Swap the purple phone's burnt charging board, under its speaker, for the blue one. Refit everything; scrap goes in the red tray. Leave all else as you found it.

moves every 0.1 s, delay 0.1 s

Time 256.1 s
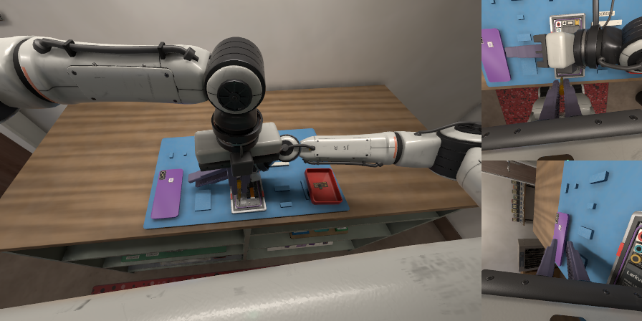C554 R467613312411544493544590504020e597561297 L499595296500600500600500506010e424527293 E492554

L501503500500560500500
L501503500500561500500
L501503500500561500500
L500503500500560500500e502504501
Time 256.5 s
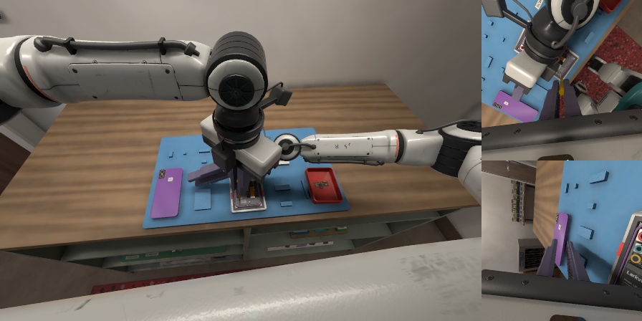C554 R467612312411544493544590504020e597561297 L500594296500600500567500426010e425528293 E492554

L500503500500560500500
L500503500500561500500
L500503500500561500500
L500503500500560500500e501501500
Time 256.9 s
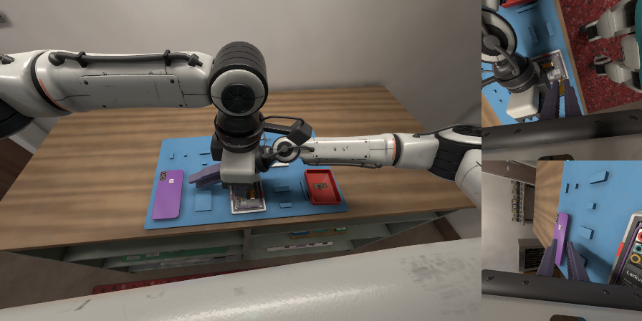C554 R467614312411544493544590504020e596562296 L500596296500600499483499401010e425531294 E492554

L500503499501560500500
L499503499501560500500
L499503500500560500500
L499503500499560500500e500503500
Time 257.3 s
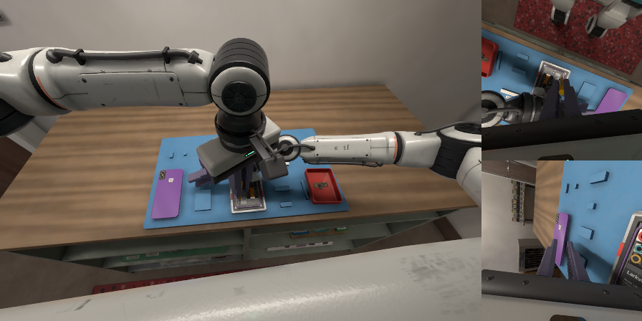C554 R467613312410544493544590504020e597561297 L500595296500600500412500452010e425531294 E492554

L499503500500560500500
L499503500500560500500
L499503500500560500500
L499503501500561500500e499502500
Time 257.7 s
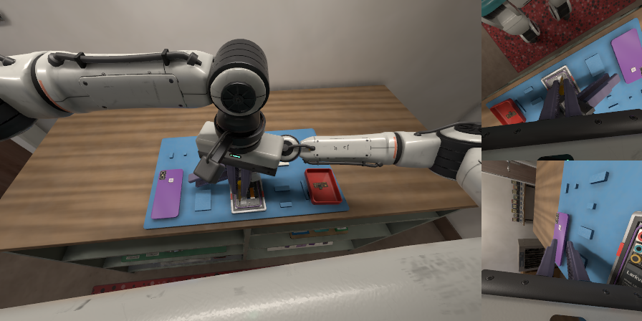C554 R467613312411544493544590504020e597562297 L500595296500600500408500538010e425532294 E492554

L499503501500557500500
L499503500500535500500
L499503500500513500500
hold
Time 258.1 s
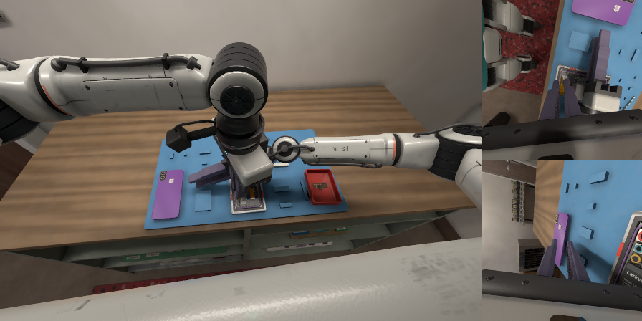C554 R467614312411544493544590504020e596562296 L500596296500600500458500591010e425533294 E492554

hold
hold
L500501500
L500499500500496500500
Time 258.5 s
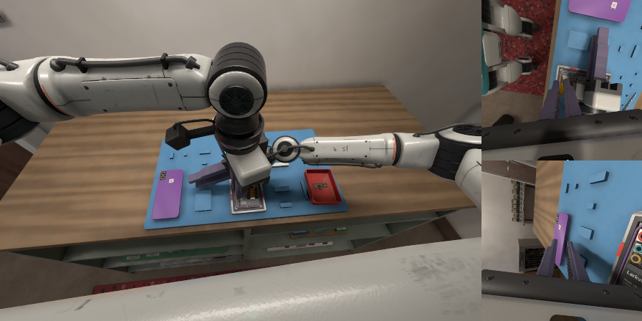C554 R467614312411544493544590504020e596562296 L500596296500600500460500592010e425533294 E492554

L500499500500475500500
L500499500500453500500e501497500
L501499500500443500500
L501500501500441500500e501497500
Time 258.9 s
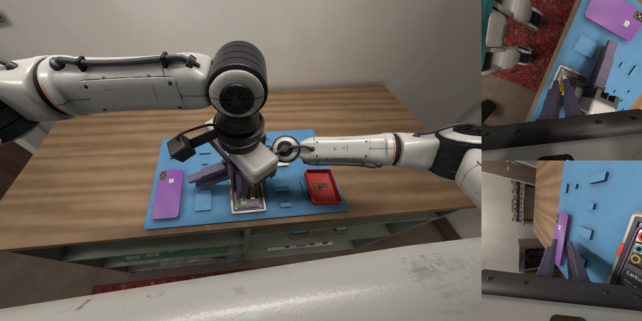C555 R467614312411544493544590504020e597562296 L500596296500600500430500571010e425533294 E492554

L500500501500441500500
L500500501500441500500
L500500501500440500500e500496500
L500500500500440500500
